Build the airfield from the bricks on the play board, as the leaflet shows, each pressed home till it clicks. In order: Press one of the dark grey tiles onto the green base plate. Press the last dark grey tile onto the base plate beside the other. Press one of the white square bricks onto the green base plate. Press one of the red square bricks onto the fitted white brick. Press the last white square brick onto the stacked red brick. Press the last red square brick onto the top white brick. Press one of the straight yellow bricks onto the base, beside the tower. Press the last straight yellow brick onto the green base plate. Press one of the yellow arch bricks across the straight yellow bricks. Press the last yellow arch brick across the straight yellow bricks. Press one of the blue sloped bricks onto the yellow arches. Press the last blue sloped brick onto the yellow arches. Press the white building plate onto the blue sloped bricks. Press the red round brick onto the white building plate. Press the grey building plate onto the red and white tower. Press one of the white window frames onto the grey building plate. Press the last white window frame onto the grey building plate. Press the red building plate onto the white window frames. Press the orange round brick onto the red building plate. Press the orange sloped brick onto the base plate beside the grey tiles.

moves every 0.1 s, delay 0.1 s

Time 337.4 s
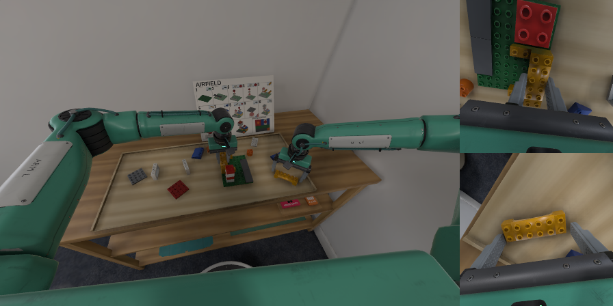C547 R563642346500600500412500547110e637550302 L494635360500600501401500484030e410564323

hold
hold
hold
hold
R490486502500504500500 L499487499
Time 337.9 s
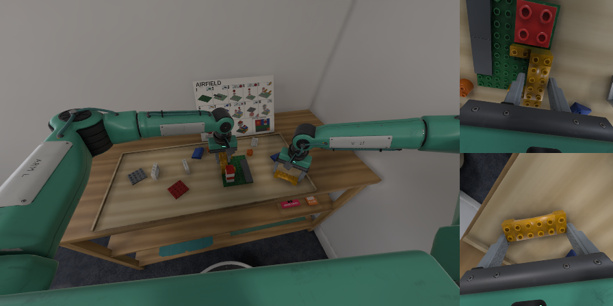C547 R563642346500600500412500547095e637550301 L494635360500600501401500484038e410564323

R478472505500509500500 L497476500500498500500
R462460510500517499500 L489477504500490500500
R448454515499524499500 L481486509500480500520
R440456517499528500500e452475534 L472493516500470500500e486494496
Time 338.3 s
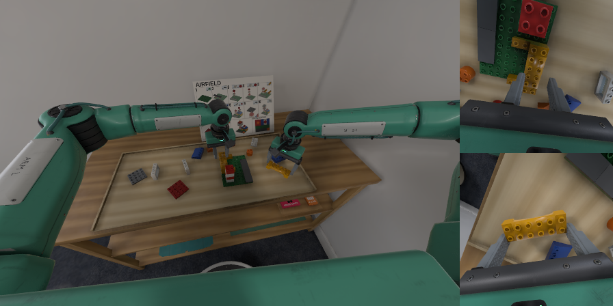C547 R550629350500600500423500564095e631545307 L491627362500600500404500474039e408560323

R437465518500529500500e447477533 L465498520500462500529e483495494
R437479518501530500500e443486532 L462499522500458500500e482499494
R438493517500529500500e442495530 L462500522500457500500e483502493
R446499515500525500500 L463502521500458500500e486502494
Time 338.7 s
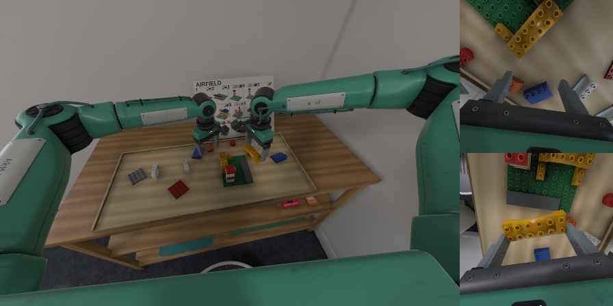C547 R523617358501600500459500591095e609536321 L476626371500600500435500424078e401558320

R457503512501520500500 L465507519501461500500
R474517508501513501500 L474515514501471501500
R489531503501506501500 L485520508500482501500
R499535501 L494514504500492500500
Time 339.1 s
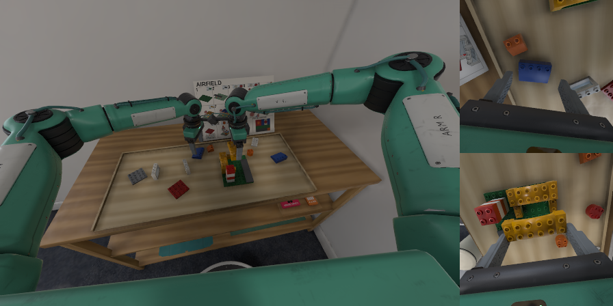C547 R507622363500600500484500599095e591537329 L464632379500600500480500402078e395560317

R501529500
R501515499500500500500
hold
hold
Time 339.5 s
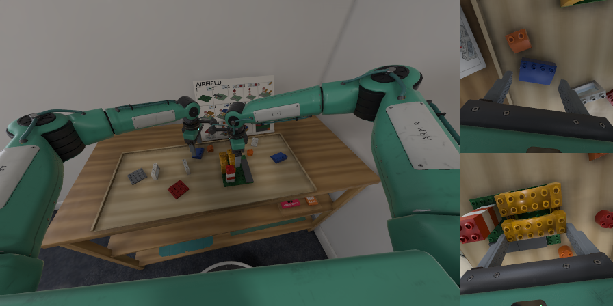C547 R506632363500600500484500599095e589543331 L462634380500600500485500401078e394562317

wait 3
R501500499 L501499499
L502499499
R501499499
R501499499
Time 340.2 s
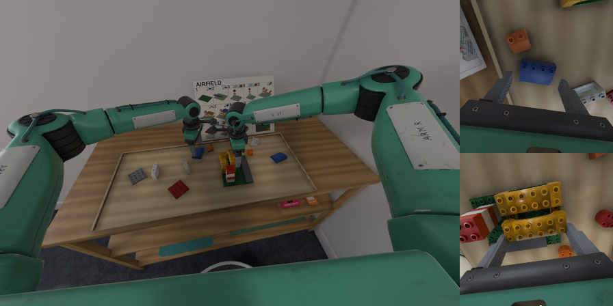C547 R507633363500600500484500599095e589543331 L463634380500600500484500401078e395562317

hold
hold
R497502498
R494505497501500500500
R495506497
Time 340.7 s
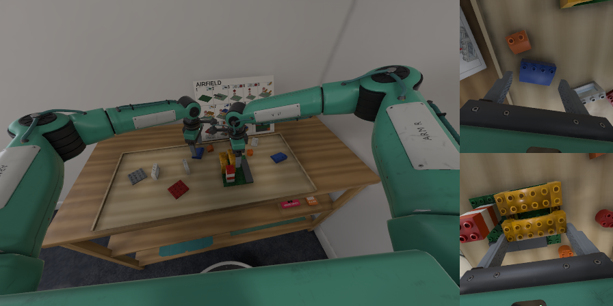C547 R506633363500600500484500599095e588544331 L463634380500600500484500401078e395562317

R497505498
hold
hold
hold
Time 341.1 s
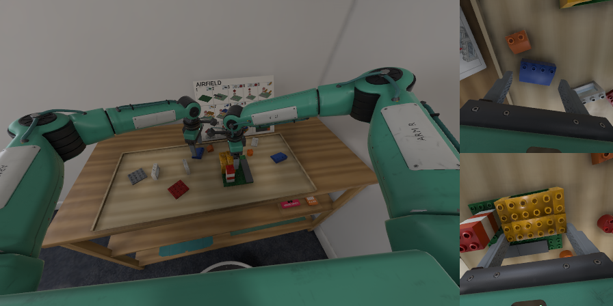C547 R505635362500600501484499599095e587545332 L463634380500600500484500401078e395562317

hold
R501502499
R501504499
R501507499
R501511499
hold
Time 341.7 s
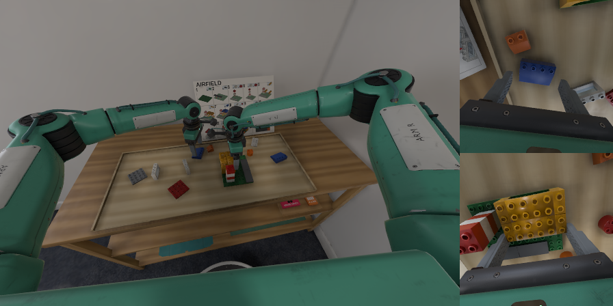C547 R505636363500600501484499599095e587545332 L463634380500600500484500401078e395563317

R501509499
hold
hold
R501504499 L500512500
R501500499500500500500 L501522499
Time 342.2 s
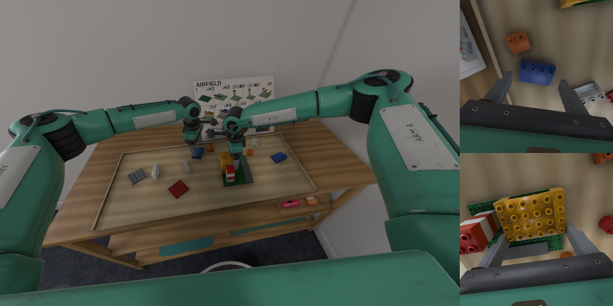C547 R505636363500600501484499599095e587546333 L463635380500600500484500401078e395563318

R500499499 L501520499
L501510499
L500503498
hold
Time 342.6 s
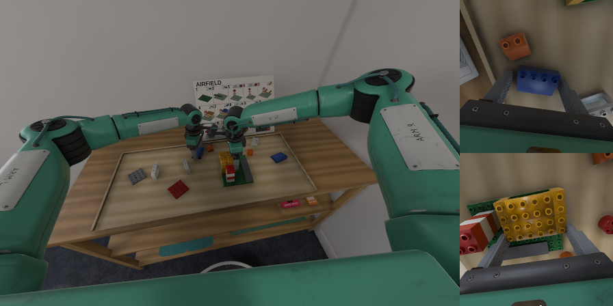C547 R505636362500600501484499599095e587545332 L463642380500600500484500401078e396567317

hold
R500499499500500500510 L500500499500500500474
R501499499500500500508
hold
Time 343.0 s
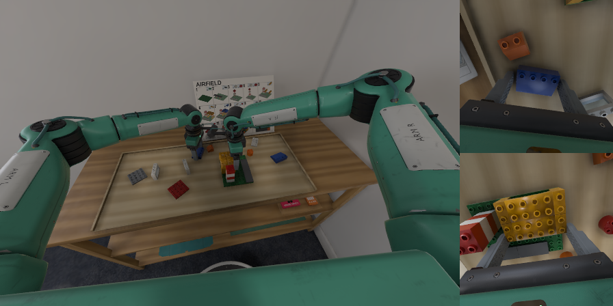C547 R505636362500600501484499599105e587545332 L463642380500600500484500401064e396567317

hold
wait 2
R500494499
R500489499
R501483499500498500500e499491499
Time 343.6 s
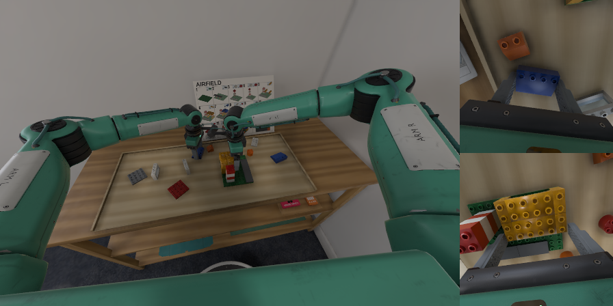C547 R505635362500600501484499599103e587545332 L463642380500600500484500401063e396567317

R503480499500495500500
R506484500500485500500
R510492501500473500500
R515497502500463500500
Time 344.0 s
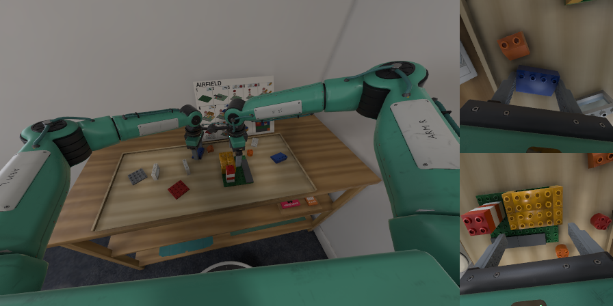C547 R506628362500600501473499596103e590541331 L463643380500600500484500401063e396567317

R518499502500457500497
R518499502500454500500e514505496
R517499502501453500500e512503496
R517499502501453500497
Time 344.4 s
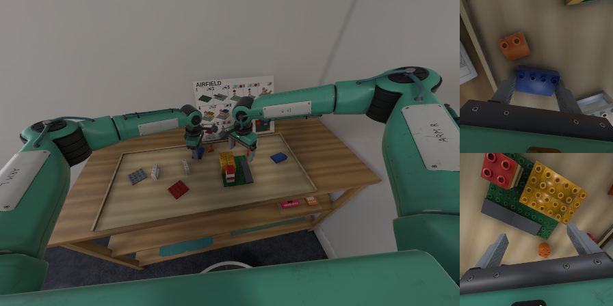C547 R513628364499600500422499562100e596543329 L463643380500600500484500401063e396567317

R518499503500454499494
R518499503500454499500
R518499503501454500496
R518500502501454500500e512503495
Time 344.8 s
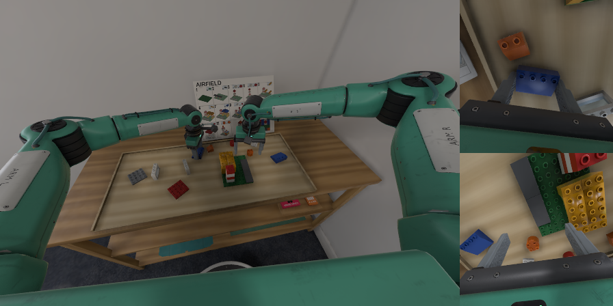C547 R521627365500600500400500495094e603545326 L463643380500600500484500401063e396567317

R518500502500453500497 L500498499
R517499502500453500500 L500494499
R517499502500454500496 L500489499500499500500
R518499502500454500500e511503494 L504481496500494500500e503489501
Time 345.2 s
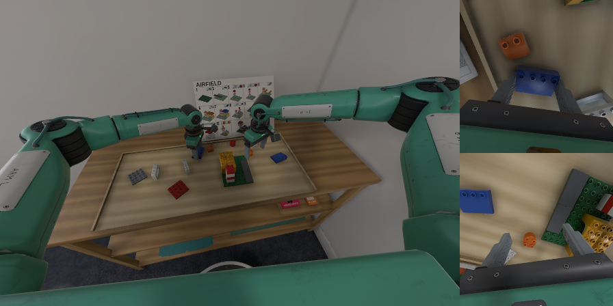C547 R529628367500600500428500431087e609547323 L463642380500600500484500401063e396567317

R518499503501453500496e509502495 L509474493500487500500
R517498503501453500500e511504494 L518470488500475501500
R517499502500454500500e511505494 L525473483500464501500
R518500502500454500500e510503494 L528480481500458500500
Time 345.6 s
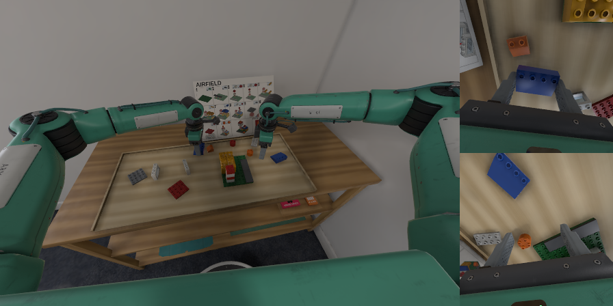C547 R537628368500600501491501400079e615548320 L467632377500600500506500400063e396561318

R518499502500454500500 L530487480500456500500
R517498503500454500500 L530493479500455500500
R517499503501453500500 L530497479500455500500e516497506
R517500502501453500500 L529500479500456500500e517496506
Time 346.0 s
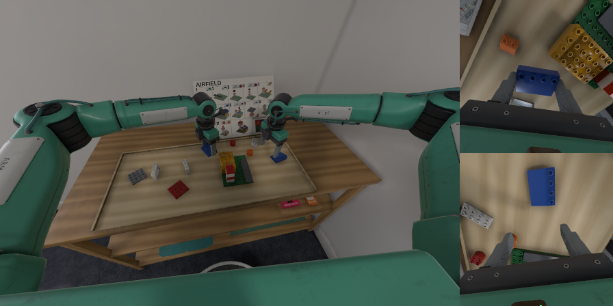C547 R545628370499600500558500419079e620549317 L480625368500600500567500426063e401557320

R517499502500454500500 L529499479500456500500
R517500503500454499500 L528499481500456500500
R517502503501454499500e507504495 L527500482500460500500
R517509502501455500500e505503496 L520503486501470500500
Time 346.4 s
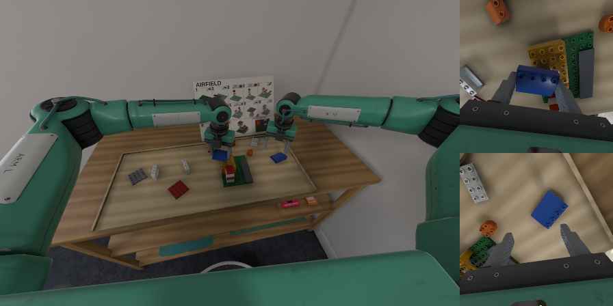C547 R553628371500600500597500477079e625551314 L493626360499600500599501484063e409556322

R515515502500458500500 L512505491501481500500
R511514502500469500500 L504503495500491499500
R506511501501481500500 L500500498
R502506499501490500500
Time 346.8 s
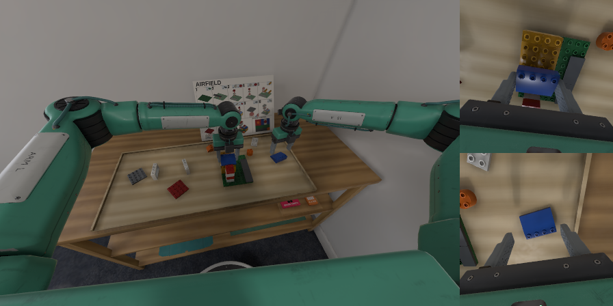C547 R560633372500600499593501536079e627553311 L499627355500600500599500516063e413556323

hold
hold
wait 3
R498498499 L498499499
hold
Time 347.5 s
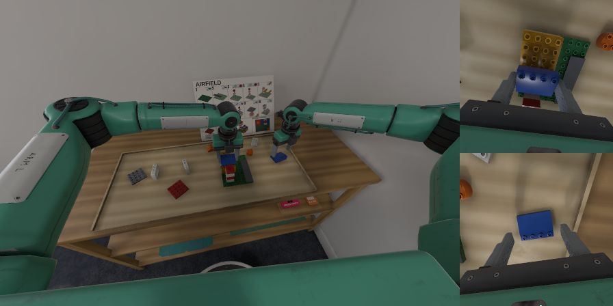C547 R561635372500600500590500544079e628554311 L499627355500600500599500516063e413557323

hold
hold
L499504500
L499508500501500499500e500502500
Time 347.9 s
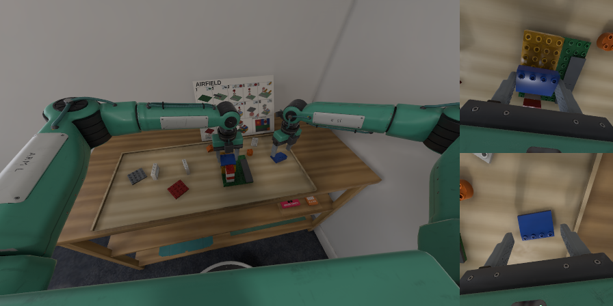C547 R560635372500600500590500544079e628554311 L499627355500600500599500516063e412557323

L500507499e500501500
L499504499e500503500
L499502499
hold
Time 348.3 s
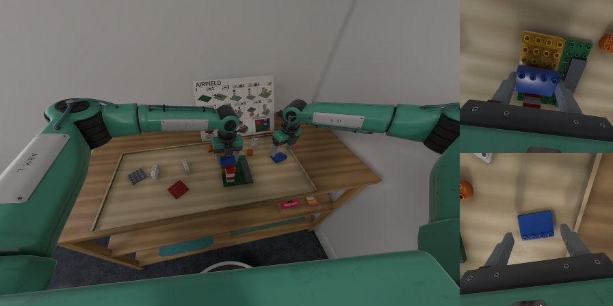C547 R560635372500600500590500544079e628554311 L499630356501600501599499516063e412557323

hold
hold
L499503499
L499508499
L499516499
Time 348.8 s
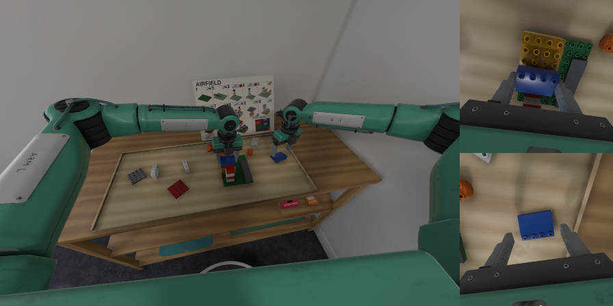C547 R560634373500600500590500544079e628554312 L499630356501600501599499516063e412557324

L499523499
L499523499
hold
hold
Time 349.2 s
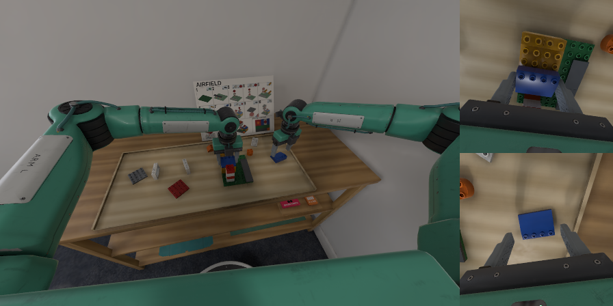C546 R561635373500600500590500544079e628555313 L499632357501600501599499516063e413559325

hold
R499511500 L499509499
R499523500 L499501499
R500520499 L499499499500500500500
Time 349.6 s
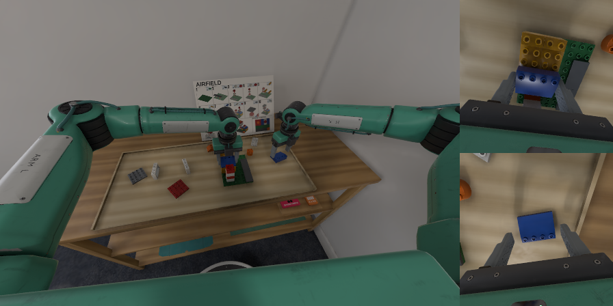C547 R560638373500600500590500544079e627555313 L499632357501600501599499516063e413559324

R500510498
hold
R499500498
hold
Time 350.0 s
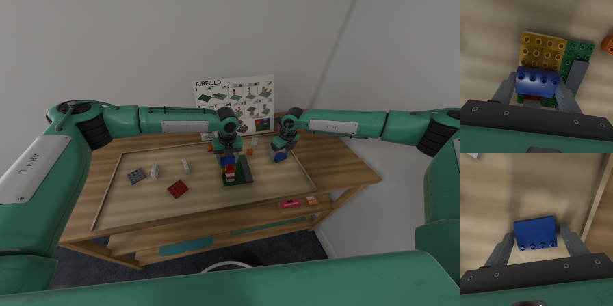C547 R560643372500600500590500544079e627558312 L499632356501600501599499516063e412559324

R499499499500500499473 L499499499500500500510
L499499499500500500508
hold
hold
